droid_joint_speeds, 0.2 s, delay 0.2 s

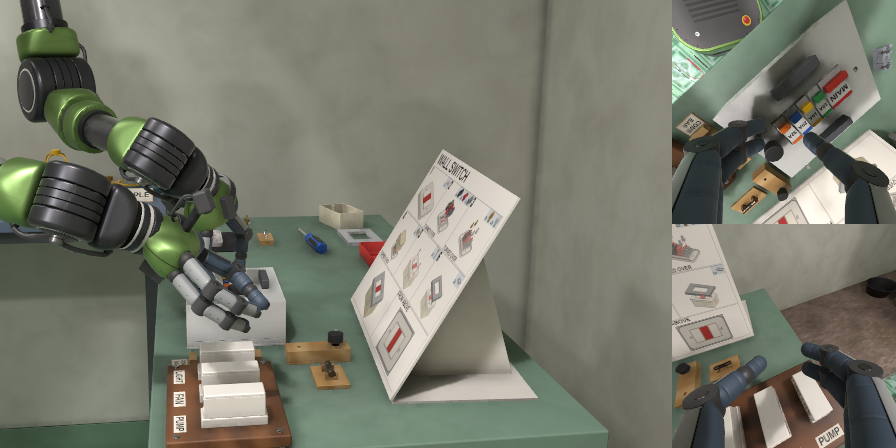R joints 12 -5 90 62 -59 35, 600 -218 144, 82 0 -57, 0 -100 0, 37, tips 0 -28 145, 12 27 146, -12 26 146. L joints -40 12 74 126 101 103, 482 49 99, 11 25 -96, 39 88 27, 41, tips 0 30 145, 12 -28 147, -12 -28 146. Torso joints 823. Base. Camera 887 -1170 468, -19 96 -22, 98 20 2

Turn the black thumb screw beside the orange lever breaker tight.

[0.00, -0.02, 0.03, 0.00, 0.00, 0.01, 0.70, 0.000, 0.000, 0.000, 0.000, 0.000, 0.000, 0.000, 0.000, 0.000, 0.09, -0.08, 0.13, -0.02, -0.05, -0.09, 0.67, 0.000, 0.000, 0.000, 0.000, 0.000, 0.000, 0.000, 0.000, 0.000, 0.000, 0.000, 0.000, 0.00]
